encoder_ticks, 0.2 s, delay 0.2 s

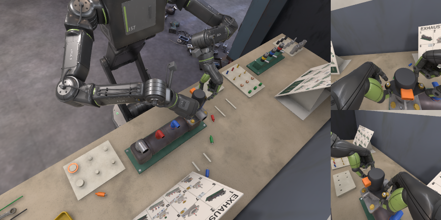R joints 68 36 -61 93 83 -62 24, 523 -42 212, -24 37 -90, 83 55 0, 12, tips 15 28 124, 15 66 126, 7 43 74, -10 40 66, -21 39 59. L joints 66 32 -65 116 34 -90 102, 519 59 212, 18 -40 -90, -91 -41 0, 12, tips 16 -27 124, 15 -66 125, 7 -43 75, -10 -40 66, -22 -39 59. Torso joints 444. Base. Camera 769 -378 821, -40 35 -85, 58 81 6
2817,2452,1353,3105,2990,1340,2323,12,15,28,124,15,66,126,7,43,74,-10,40,66,-21,39,59,2795,2417,1304,3365,2439,1023,3212,12,16,-27,124,15,-66,125,7,-43,75,-10,-40,66,-22,-39,59,444,0,0,2048

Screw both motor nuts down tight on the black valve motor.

2811,2478,1324,3230,2769,1332,2677,10,15,29,124,15,64,125,7,44,74,-10,40,66,-22,39,59,2793,2436,1310,3361,2465,1070,3160,11,16,-28,124,15,-66,125,6,-43,75,-10,-40,65,-21,-39,59,444,0,0,2048
